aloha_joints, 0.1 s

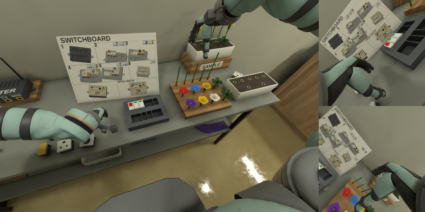R joints 84 89 -51 119 -128 95 -155, 487 -278 326, 0 0 -100, 100 0 0, 81, tips 13 -10 103, 18 89 104, 3 90 105. L joints 90 51 -99 125 60 -85 131, 447 87 73, 3 -1 -100, -100 9 -3, 58, tips 13 -4 105, 18 -75 106, 4 -75 106. Torso joints 236. Base. Camera 139 -26 552, 55 -21 -80, -30 -95 4
[1.574, 0.883, -1.723, 2.189, 1.039, -1.490, 2.285, 0.72, 0.013, -0.004, 0.105, 0.018, -0.075, 0.106, 0.004, -0.075, 0.106, 1.465, 1.545, -0.884, 2.074, -2.228, 1.658, -2.705, 1.00, 0.013, -0.010, 0.103, 0.018, 0.089, 0.104, 0.003, 0.090, 0.105, 0.236, 0.000, 0.000, 0.000]

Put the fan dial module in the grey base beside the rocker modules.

[1.532, 1.061, -1.743, 2.300, 0.953, -1.394, 2.172, 0.71, 0.013, -0.004, 0.105, 0.018, -0.075, 0.106, 0.004, -0.074, 0.106, 1.466, 1.544, -0.885, 2.074, -2.229, 1.659, -2.704, 1.00, 0.013, -0.010, 0.103, 0.018, 0.089, 0.104, 0.003, 0.090, 0.105, 0.236, 0.000, 0.000, 0.000]
